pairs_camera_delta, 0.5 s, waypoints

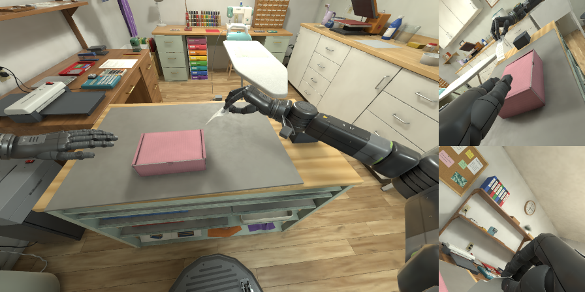R 31 -131 495, -79 13 59, -47 -76 -45, 0, tips 15 41 124, 22 51 125, 4 53 125, -12 50 121, -27 49 109. L -392 51 436, 24 53 81, -84 54 -10, 30, tips 55 -104 75, 27 -143 97, 4 -154 102, -18 -144 98, -40 -123 85. Base. Head -9 39. Camera 467, 3 -67 -74

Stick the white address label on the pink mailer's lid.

R: position x=-113 y=+38 z=-33 rotation rx=+3.7 ry=-16.7 rz=-13.6 thumb thumb_x=+2 thumb_y=+7 thumb_z=-2 index index_x=-1 index_y=-7 index_z=-3 middle middle_x=+0 middle_y=-1 middle_z=+0 ring ring_x=+0 ring_y=+0 ring_z=+0 little little_x=+0 little_y=+1 little_z=+0 | L: position x=+27 y=-2 z=+36 rotation rx=-0.5 ry=+1.2 rz=+1.1 grip=+1 thumb thumb_x=+0 thumb_y=+0 thumb_z=+0 index index_x=+0 index_y=+0 index_z=+0 middle middle_x=+0 middle_y=+0 middle_z=+0 ring ring_x=+0 ring_y=+0 ring_z=+0 little little_x=+0 little_y=+0 little_z=+0 | base forward=+0 left=+0 turn_left=+0.0
